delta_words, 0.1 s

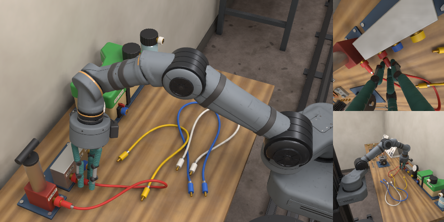R -203 942 661, -11 95 -29, 20 30 93, 20. Base. Camera 989, 1 71 70, 100 -1 0

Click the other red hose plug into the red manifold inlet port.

R left 18 down 1 away 15 tipaway 1 cw 1 tipleft 2 close 10 B500500500
